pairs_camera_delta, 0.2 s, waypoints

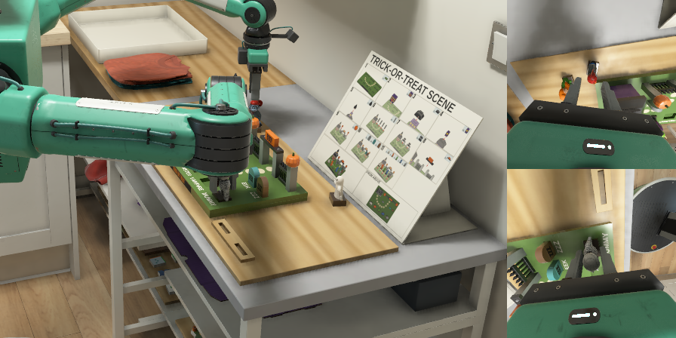R -65 34 1796, -4 89 45, -91 15 -38, 33. L 2 -195 2132, -5 89 45, 10 45 -89, 40. Base. Camera 1709, 5 -89 -45

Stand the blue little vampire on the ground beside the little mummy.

R: position x=+1 y=-9 z=-5 grip=+5 | L: position x=+1 y=+4 z=+1 rotation rx=+0.4 ry=+0.3 rz=+0.1 | base forward=+0 left=+0 turn_left=+0.0
